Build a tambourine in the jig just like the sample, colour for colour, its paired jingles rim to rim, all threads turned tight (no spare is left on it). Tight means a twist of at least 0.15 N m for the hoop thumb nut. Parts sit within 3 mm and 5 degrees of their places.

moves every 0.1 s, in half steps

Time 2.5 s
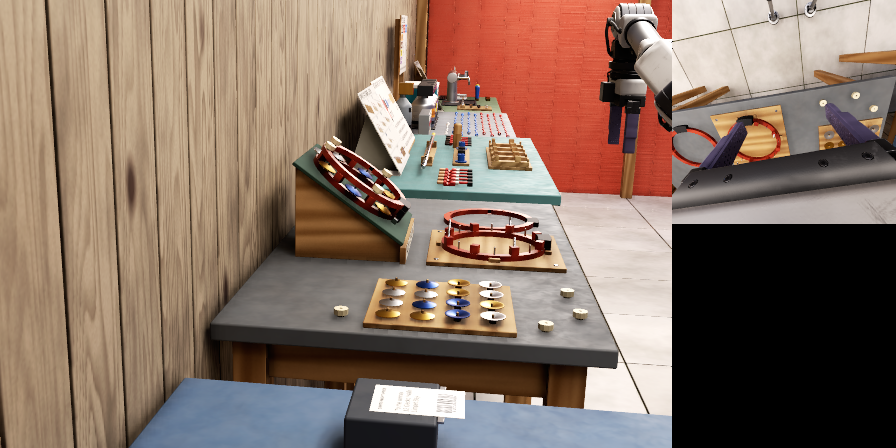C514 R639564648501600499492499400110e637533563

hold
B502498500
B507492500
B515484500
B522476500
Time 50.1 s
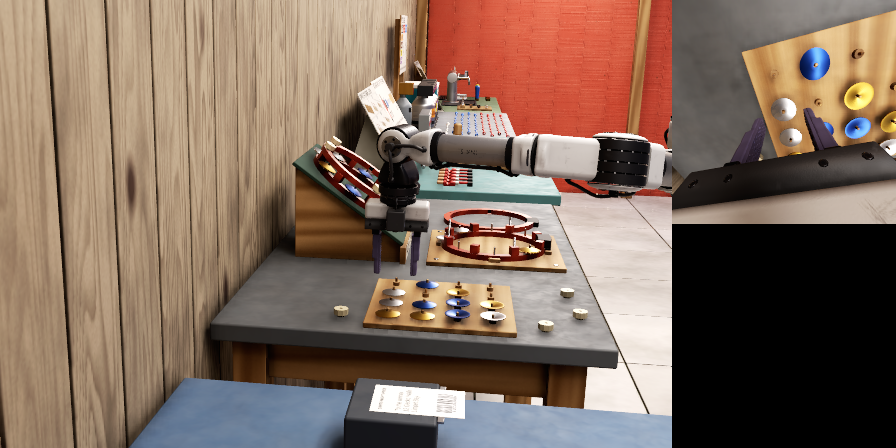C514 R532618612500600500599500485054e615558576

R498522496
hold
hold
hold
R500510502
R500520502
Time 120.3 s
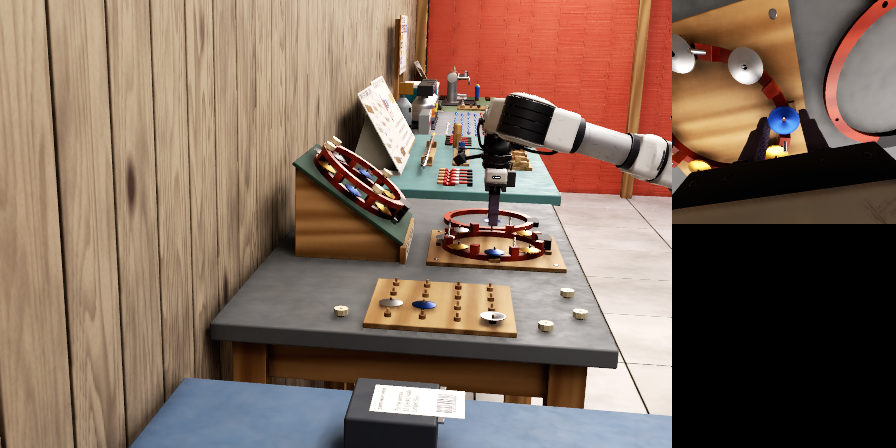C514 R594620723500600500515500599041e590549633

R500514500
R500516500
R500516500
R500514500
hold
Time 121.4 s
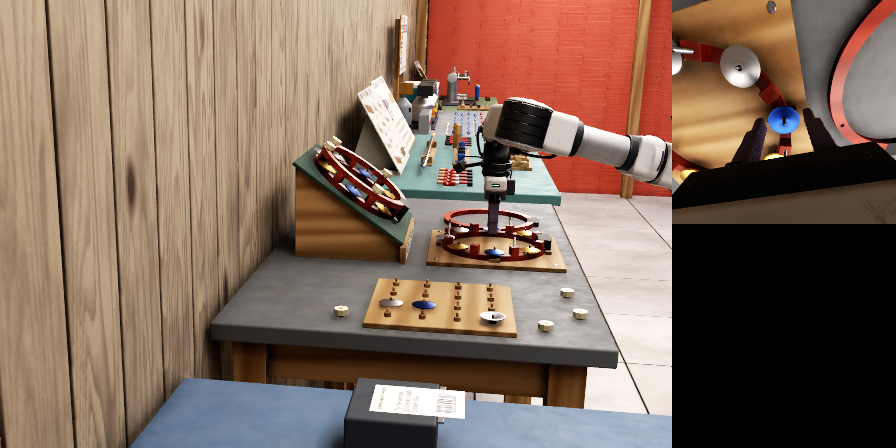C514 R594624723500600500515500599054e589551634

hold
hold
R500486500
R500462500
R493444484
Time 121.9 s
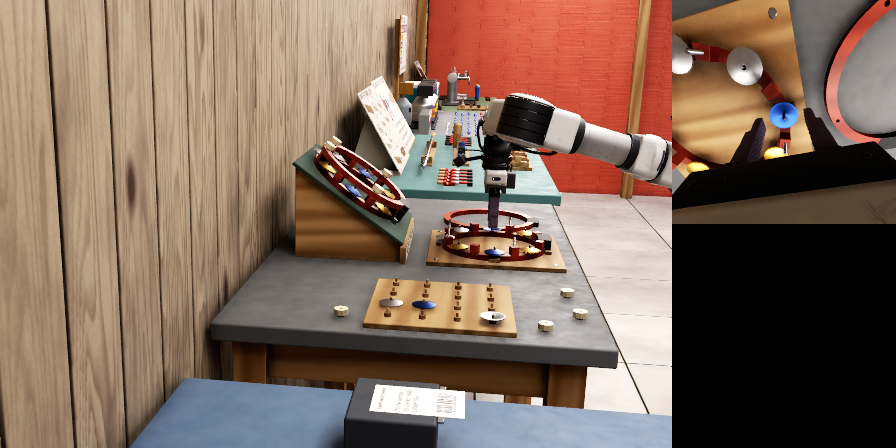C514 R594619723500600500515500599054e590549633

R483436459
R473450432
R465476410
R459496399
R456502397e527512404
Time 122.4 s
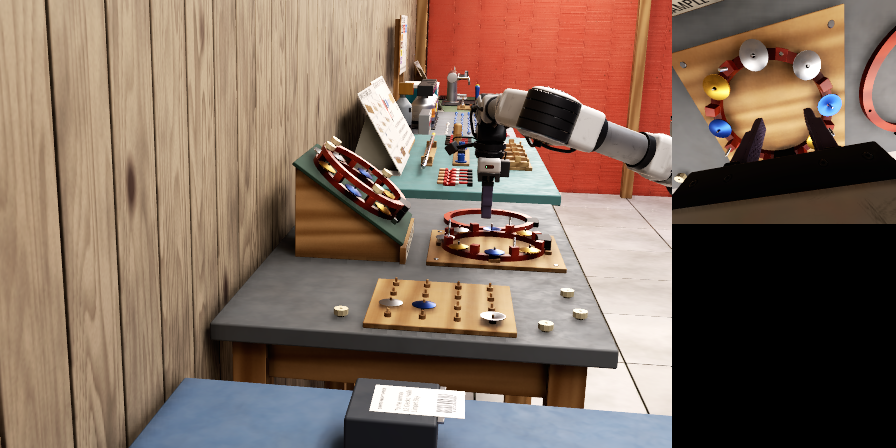C514 R587610704500600500515499599054e595545614

R456500397e533512405
R458500395e538510415
R458500395498500502500e542510419
R458500397
R458502397
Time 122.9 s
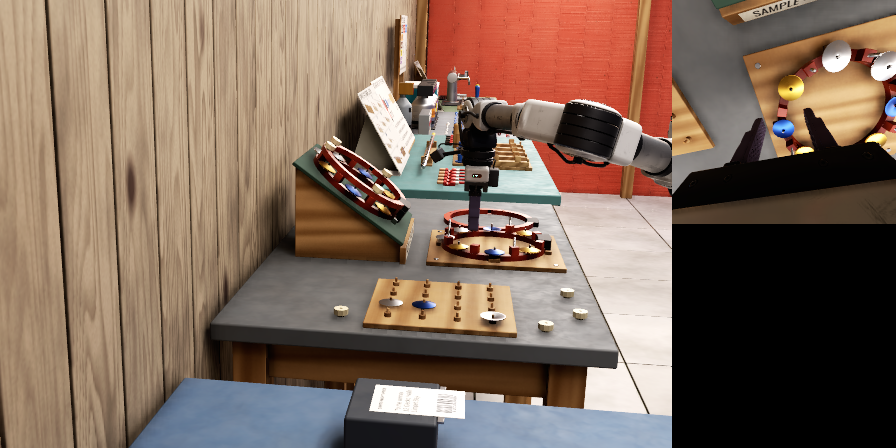C514 R575610673500600500515500599054e606548590

R456502395
R456500395
R456500397
R458500397
R458500395
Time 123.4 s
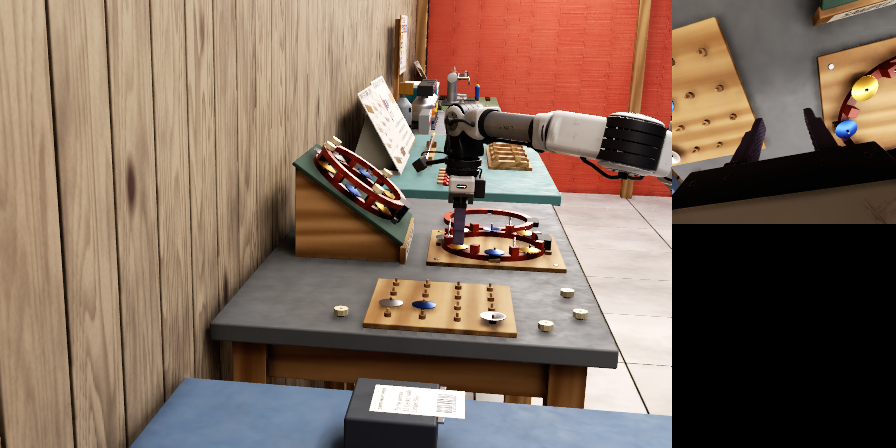C514 R563610645500600501515499599054e619551575

R458500395
R456500397
R456500397
R458500397
R458500397
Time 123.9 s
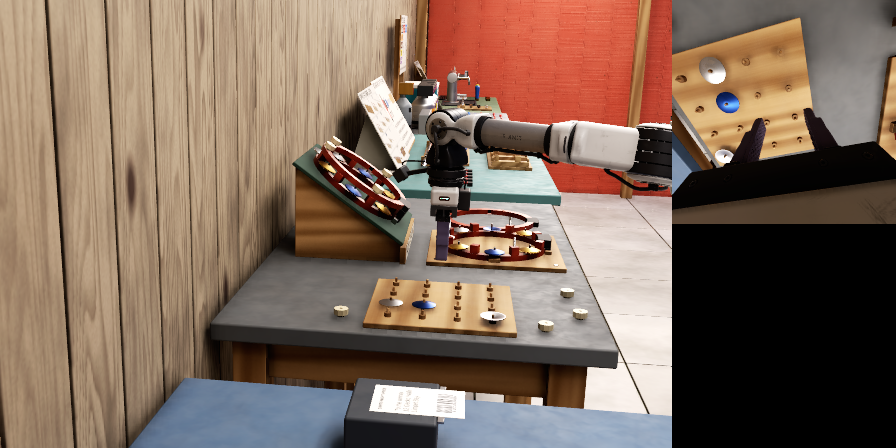C514 R553610619500600501515499599054e628554567

R458500397498500500500
R461512405
R466532420
R476544444
R488544471
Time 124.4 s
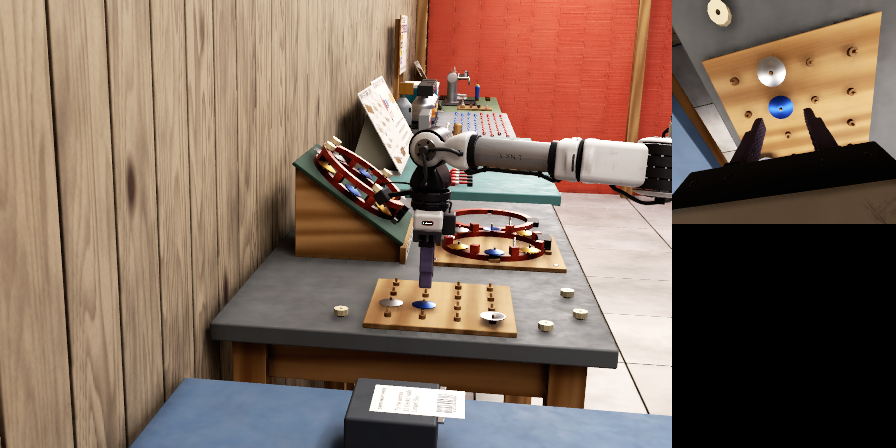C514 R544617595500600500515500599054e629559565

R495530492
R500514500
hold
R500500500
hold
R500506500
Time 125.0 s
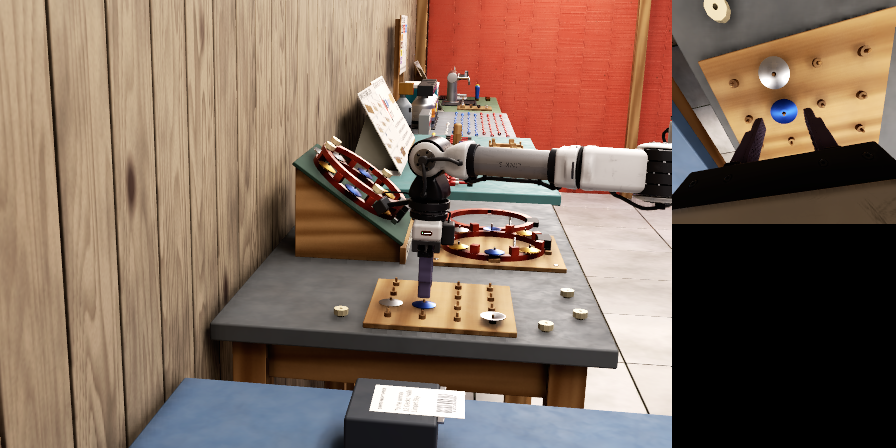C514 R544620595500600500515500599054e629560565

R500514500
R500524500
R500528500
R500524500
R500516500
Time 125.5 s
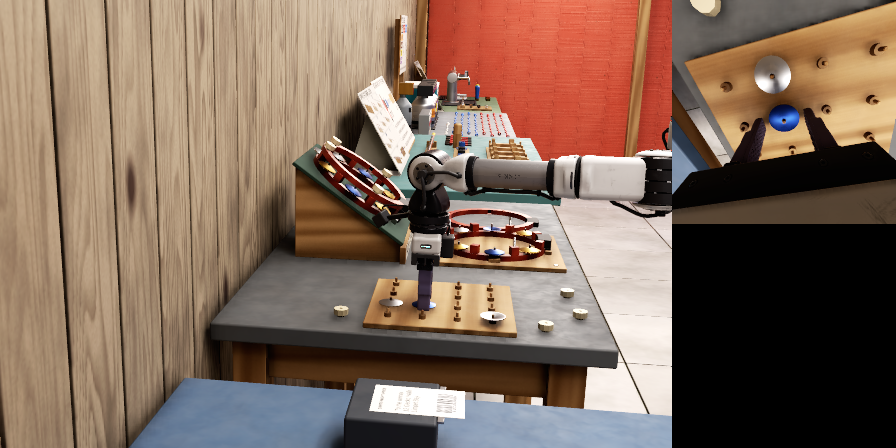C514 R544626595500600500515500599054e629563565

R498510500
hold
hold
R500498500500500500483
hold
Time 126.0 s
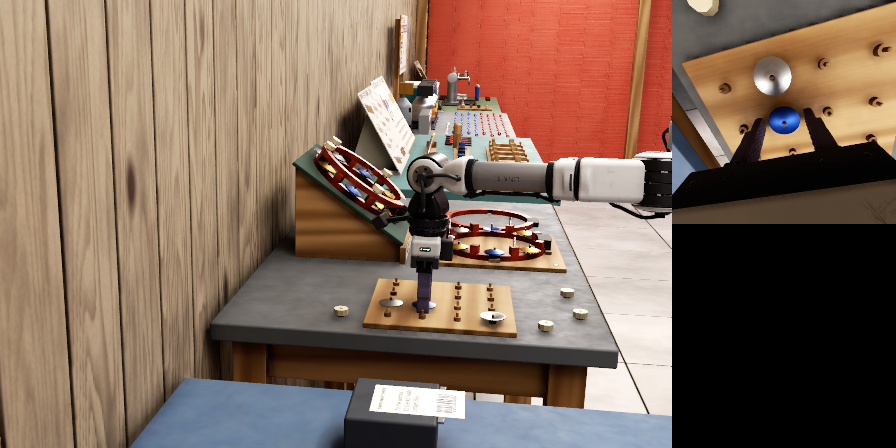C514 R544627595500600500515500599054e629564565

R500500500
hold
hold
hold
hold
hold
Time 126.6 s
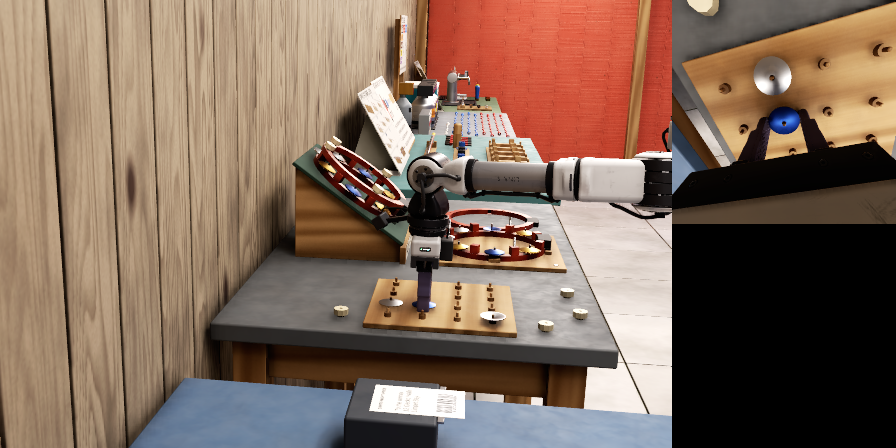C514 R544627595500600500515500599042e629564565

R502484500500500500495e500498500
R502462502e502490500
R505438508
R509426519
R520440551
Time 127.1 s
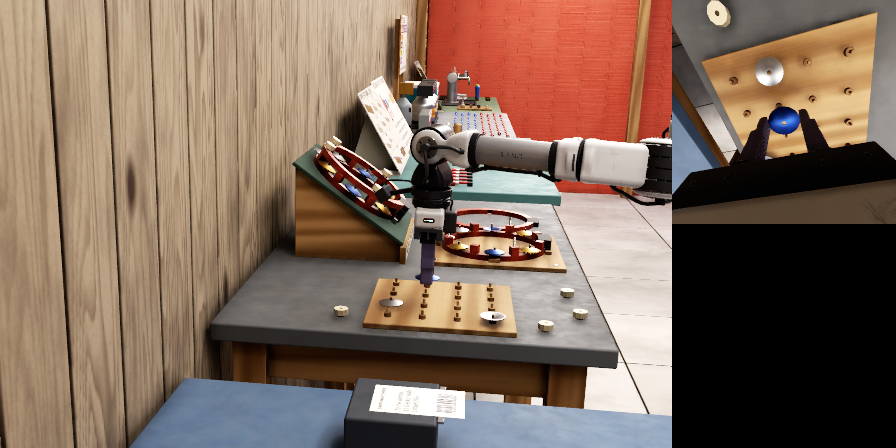C514 R545615597500600500515500599041e629559565

R532462582
R539484599
R542496603
R542500603
R542500603
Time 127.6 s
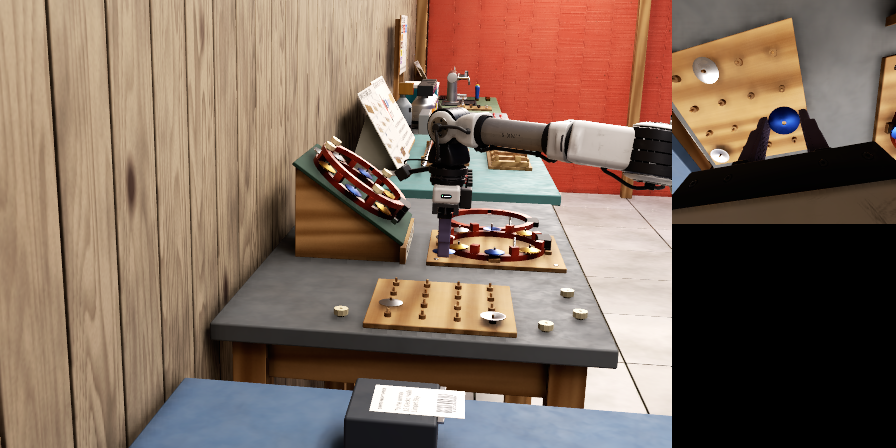C514 R555610625500600499515501599041e627554568

R542500603
R542500603
R542500603
R542500603
R542500603
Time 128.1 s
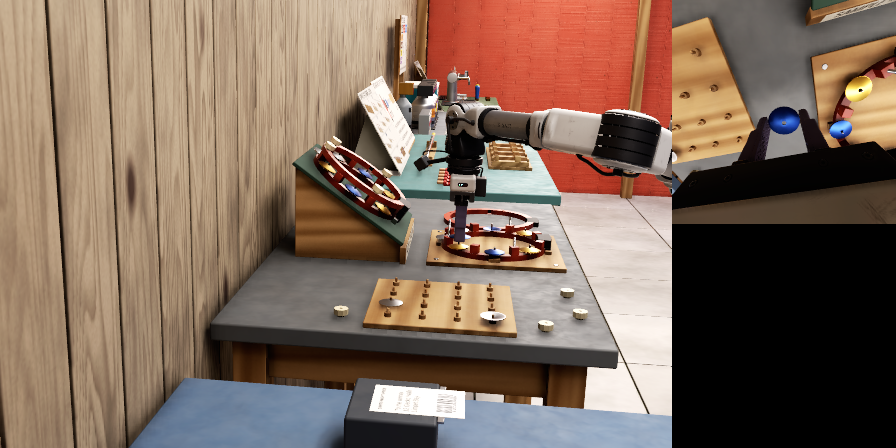C514 R565610650500600499515501599041e617550576

R542500603
R542500603
R544500603e452496562
R542500603
R542500603
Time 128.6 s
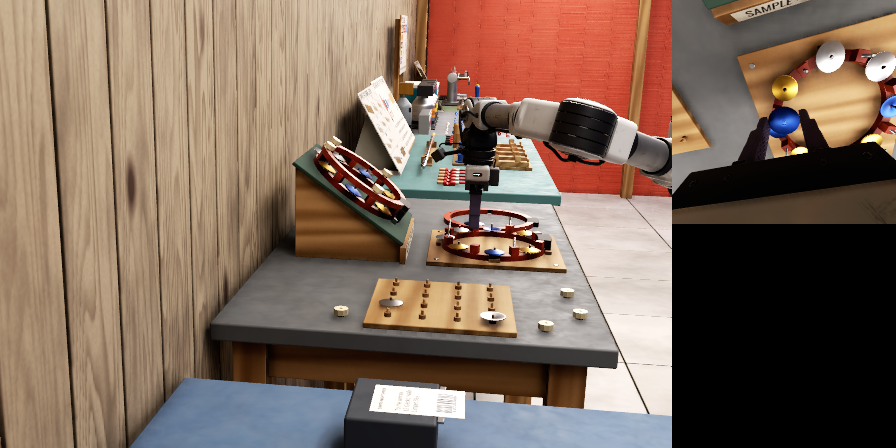C514 R577610678500600499515501599041e605547593

R542500603502500500500
R542500603
R542500603
R541500601
R543500601
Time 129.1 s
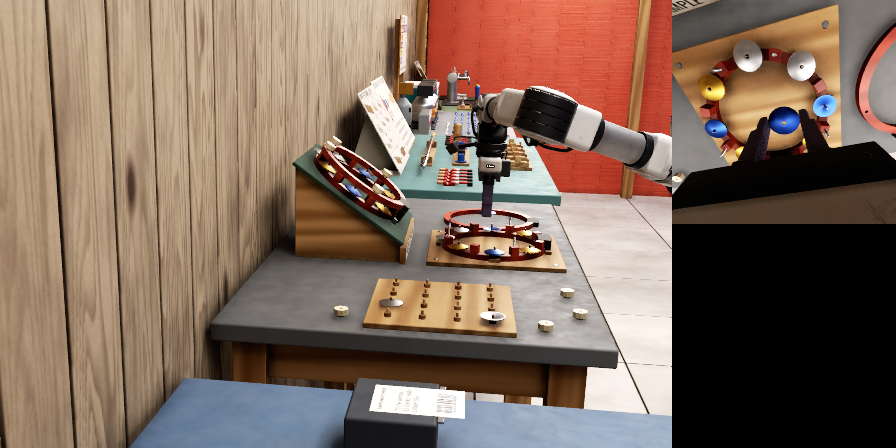C514 R589610709500600500515501599041e594545616

R539504597
R529524574
R517546545
R507546520502500498500
R502532506
